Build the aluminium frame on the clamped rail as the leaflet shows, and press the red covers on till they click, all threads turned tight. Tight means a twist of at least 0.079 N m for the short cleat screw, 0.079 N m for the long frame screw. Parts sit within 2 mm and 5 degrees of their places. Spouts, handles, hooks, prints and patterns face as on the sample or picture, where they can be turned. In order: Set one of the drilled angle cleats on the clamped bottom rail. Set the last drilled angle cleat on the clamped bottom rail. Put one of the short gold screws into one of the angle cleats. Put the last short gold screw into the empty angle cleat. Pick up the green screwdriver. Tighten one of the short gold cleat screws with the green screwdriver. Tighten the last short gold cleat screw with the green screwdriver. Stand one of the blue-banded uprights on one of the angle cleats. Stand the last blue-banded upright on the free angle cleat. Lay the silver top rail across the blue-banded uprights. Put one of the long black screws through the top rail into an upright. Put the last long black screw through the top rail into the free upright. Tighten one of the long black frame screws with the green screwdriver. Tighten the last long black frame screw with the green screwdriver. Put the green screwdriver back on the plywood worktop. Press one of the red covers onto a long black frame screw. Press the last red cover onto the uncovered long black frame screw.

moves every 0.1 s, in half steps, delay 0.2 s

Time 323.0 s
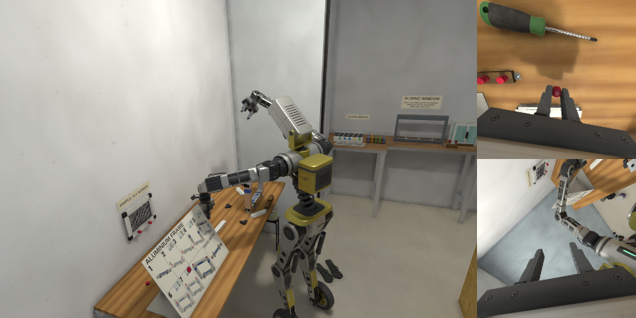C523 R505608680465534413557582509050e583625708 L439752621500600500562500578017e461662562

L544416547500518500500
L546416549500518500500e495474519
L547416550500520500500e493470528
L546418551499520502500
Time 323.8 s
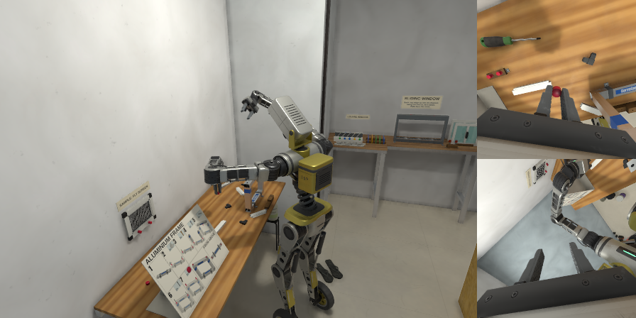C523 R505609680465534413557582509050e584625709 L458717643498600501581501558017e459652572

L561446568500526500500e502462572
L566458572500528500500
L570470576502530501500
L573482578503530500500
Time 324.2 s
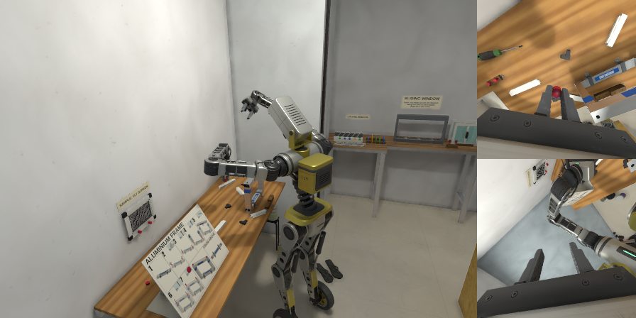C523 R505609680465534413557582509050e583625708 L471703657497600502591502542017e460644587

L573494578501530498500
L572500580500530500500
L572504580500530500500
L573506578500530500500
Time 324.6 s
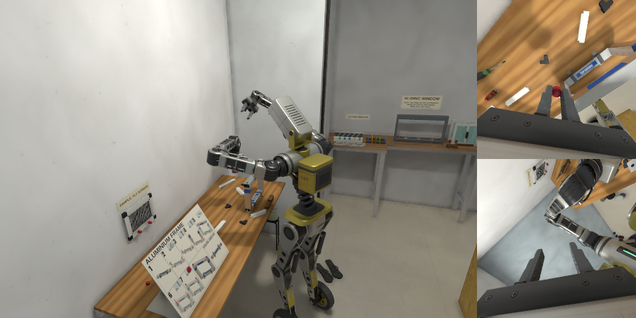C523 R505608680465534413557582509050e583625708 L487700674498600503598502520017e464642608

L573508578501532498500e546498587
L575508579501532498500
L573510578498532499500
L573512578498530499500
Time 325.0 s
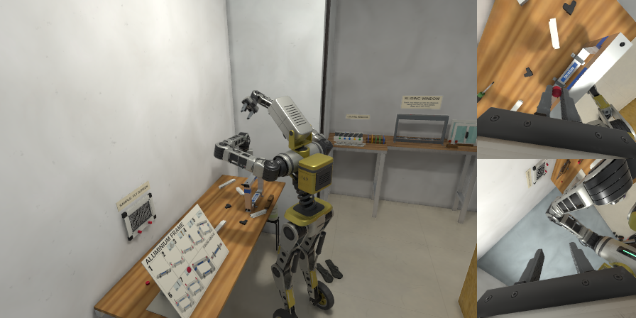C523 R505608680465534413557582509050e584625709 L503701691499600503600501496017e474642627

L570512576498530499500
L567512570498530499500
L555514559500524500500
L539516544500516500500
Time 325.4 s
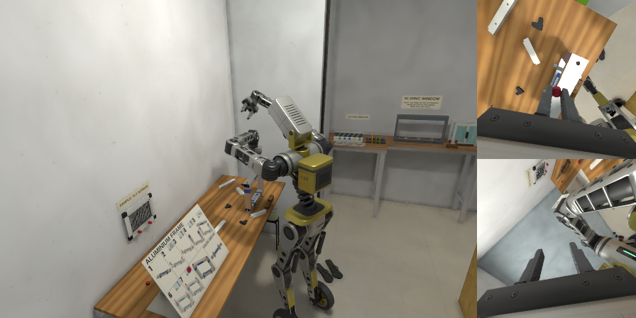C523 R505609680465534413557582509050e584625709 L519704708500600500596500473017e490646644

L520518523500510500500
L507520508
L500514503
hold
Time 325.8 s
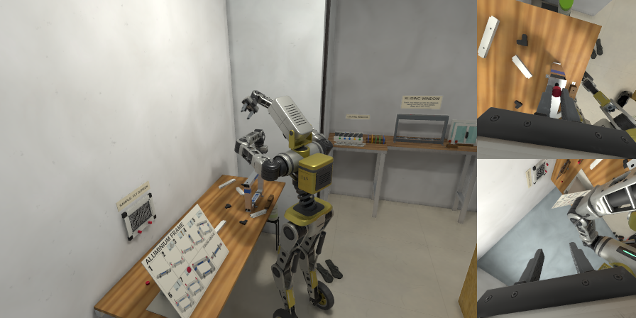C523 R505608680465534413557582509050e584625709 L527708716500600500593500462017e498650650

hold
hold
L498504499
L498510499
L498512499
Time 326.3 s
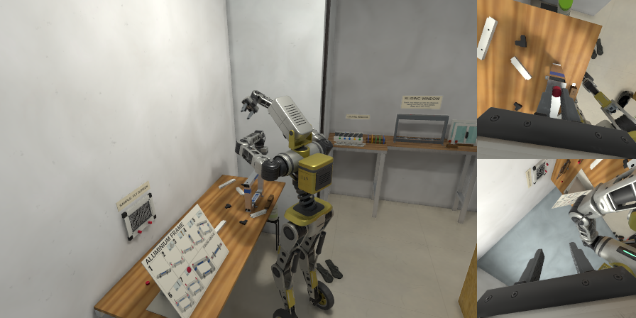C523 R505608680465534413557582509050e584625709 L527709716500600500593500463017e498650650

L497510500
L500510500
L500510500
hold
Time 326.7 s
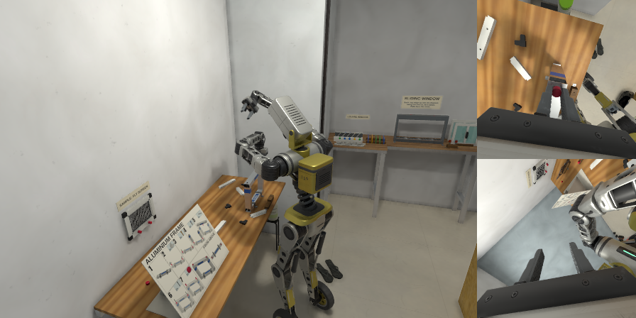C523 R505608680465534413557582509050e584625709 L526711716500600500593500463017e498651650

L500508500500500500500
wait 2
L500502500
L500496500
L500488500
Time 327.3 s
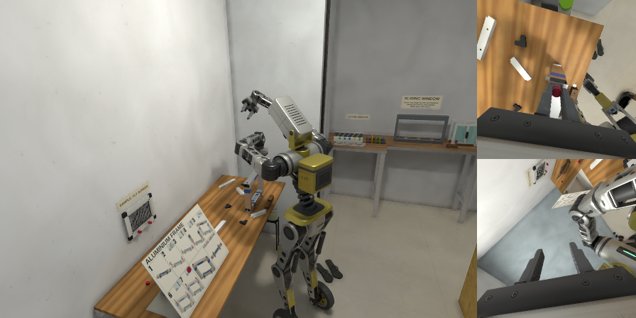C523 R505608680465534413557582509050e584625709 L526711716500600501593500463017e497651650

L501484498
L500490500
hold
hold
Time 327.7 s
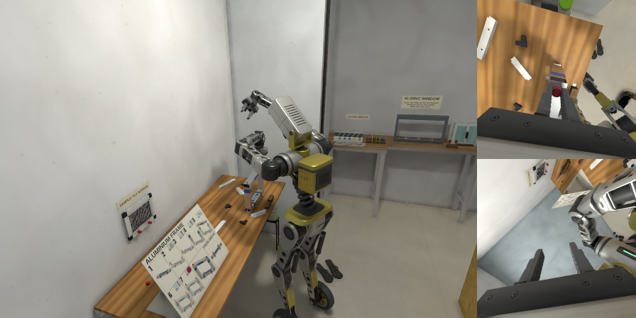C523 R505608680465534413557582509050e584625709 L527709716500600500593500463017e497650650

hold
L501504498
L503510500499498502500
L502512501
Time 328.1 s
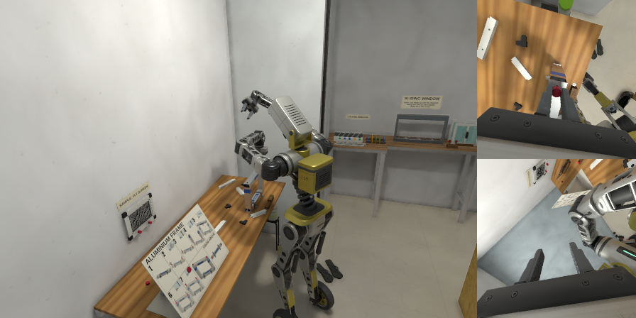C523 R505608680465534413557582509050e584625709 L527709716500600500593500463017e497650650

L500510500
L500510500
L500510500
hold
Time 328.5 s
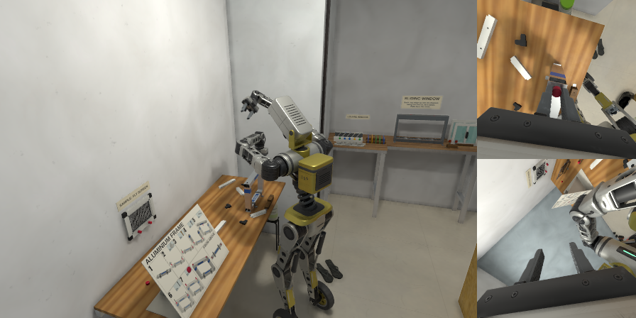C523 R505608680465534413557582509050e584625709 L527712716499600500593500464017e498651650

hold
L500508500
L500512500
L500516500
L500520500
hold
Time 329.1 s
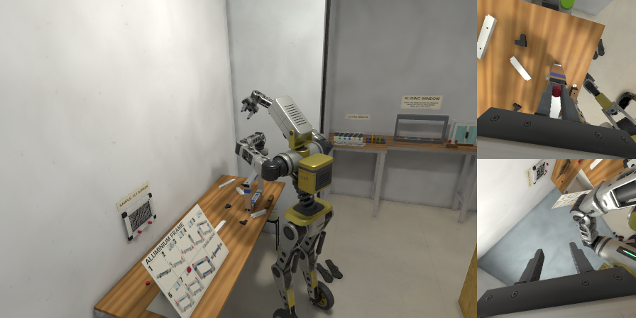C523 R505608679465534413557582509050e584625709 L527712716499600500593501464017e498651650

hold
L501516498
L501512498
L501510498
L500506500
hold
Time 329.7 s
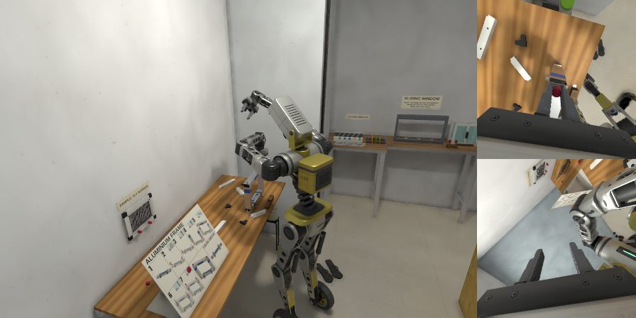C523 R505609680465534413557582509050e584625709 L527712716499600500593501464017e498651650

hold
L501510498
L501514498
L501522498
L501528498
